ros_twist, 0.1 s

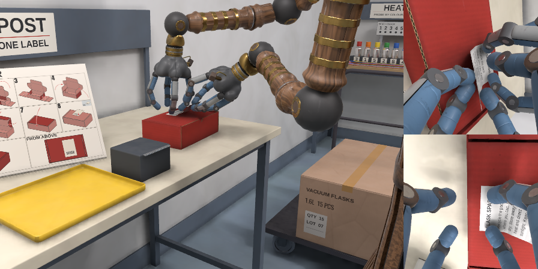R 750 -27 950, 12 1 -99, -72 69 -8, 63, tips 0 -40 179, 42 0 180, 1 43 180, -40 0 179. L 638 -30 962, 74 21 -64, 44 56 70, 31, tips 0 42 179, 8 3 178, -3 -8 177, -32 0 179. Base. Camera -102 1083 1264, 52 -80 -29, -84 -54 0

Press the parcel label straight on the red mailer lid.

right_twist: {linear: {x: -0.002, y: -0.003, z: -0.028}, angular: {x: 0.00, y: 0.00, z: 0.00}}
right_gripper: {position: 0.062}
right_thumb: {thumb_x: 0.000, thumb_y: 0.000, thumb_z: 0.000}
right_index: {index_x: 0.000, index_y: 0.000, index_z: 0.000}
right_middle: {middle_x: 0.000, middle_y: 0.000, middle_z: 0.000}
right_ring: {ring_x: 0.000, ring_y: 0.000, ring_z: 0.000}
left_twist: {linear: {x: 0.000, y: 0.000, z: 0.000}, angular: {x: 0.00, y: 0.00, z: 0.00}}
left_gripper: {position: 0.016}
left_thumb: {thumb_x: 0.000, thumb_y: 0.000, thumb_z: 0.000}
left_index: {index_x: 0.000, index_y: 0.000, index_z: 0.000}
left_middle: {middle_x: 0.000, middle_y: 0.000, middle_z: 0.000}
left_ring: {ring_x: 0.000, ring_y: 0.000, ring_z: 0.000}
cmd_vel: {linear: {x: 0.000, y: 0.000}, angular: {z: 0.00}}
